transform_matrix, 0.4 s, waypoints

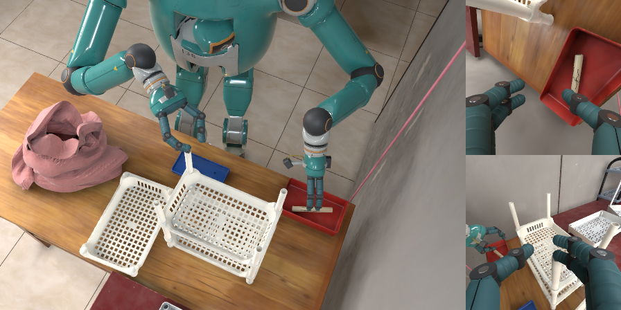R 487 36 342, 67 65 -37, 70 -72 0, 25, tips 0 -21 145, 12 21 146, -12 20 146. L 494 363 127, 54 14 -83, -84 -4 -55, 50, tips 0 34 145, 12 -33 147, -12 -33 147. Base. Camera 975 179 1222, -47 -4 -88, -15 99 3
right matrix: 0.266 0.697 0.666 0.487 0.258 -0.718 0.647 0.036 0.929 0.000 -0.371 0.342; gripper: 0.025; thumb: 0.000 -0.021 0.145; index: 0.012 0.021 0.146; middle: -0.012 0.020 0.146
left matrix: 0.107 -0.838 0.536 0.494 -0.990 -0.038 0.139 0.363 -0.096 -0.545 -0.833 0.127; gripper: 0.050; thumb: 0.000 0.034 0.145; index: 0.012 -0.033 0.147; middle: -0.012 -0.033 0.147
base: 0.000 0.000 0.000

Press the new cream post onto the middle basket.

right matrix: 0.271 0.696 0.664 0.486 0.260 -0.718 0.646 0.035 0.927 -0.002 -0.376 0.328; thumb: 0.000 -0.022 0.145; index: 0.012 0.020 0.146; middle: -0.012 0.021 0.147
left matrix: 0.107 -0.838 0.535 0.494 -0.990 -0.038 0.139 0.363 -0.097 -0.544 -0.833 0.127; middle: -0.012 -0.032 0.147
